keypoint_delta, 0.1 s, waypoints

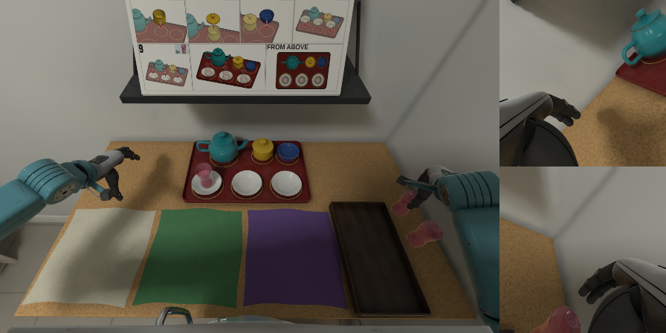R 451 505 303, 8 99 9, 65 -12 75, 71, tips 15 4 125, 21 90 125, 5 89 125. L -357 522 369, 1 99 17, -9 17 -98, 96, tips 16 18 119, 21 -111 121, 4 -112 122. Base. Head 0 52. Camera 615, 0 79 61, 100 0 0

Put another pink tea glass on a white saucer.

R502510502504499504497500498t500500500i500498500m500500500 L500500500500501501500501501t500500500i500500500m500500500 B500500500 E502498
